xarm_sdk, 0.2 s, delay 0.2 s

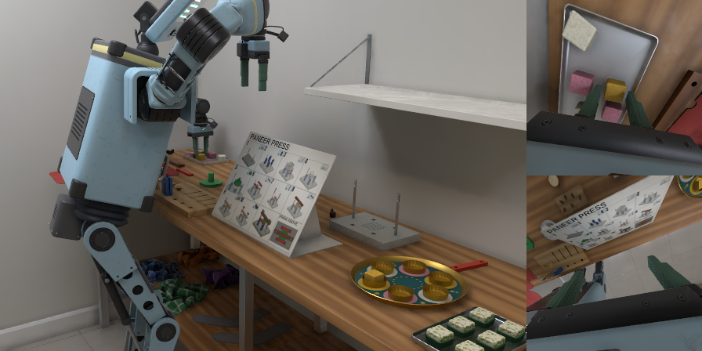R 290 -320 441, 0 0 -100, 0 -100 0, 110. L 455 624 42, 0 -1 -100, -97 -24 0, 42. Base. Camera -372 -1796 603, 41 87 -25, 91 -42 2
right.set_servo_cartesian([289.7, -320.2, 441.4, -179.9, -0.1, 0.0])
right.set_gripper_position(850)
left.set_servo_cartesian([455.0, 624.3, 41.5, 179.8, -0.7, -76.0])
left.set_gripper_position(326)
base.move(0.0, 0.0, 0.0)

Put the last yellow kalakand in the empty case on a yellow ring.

left.set_servo_cartesian([454.8, 624.2, 29.1, 179.9, -0.7, -76.0])
base.move(0.1, 0.2, 0.0)
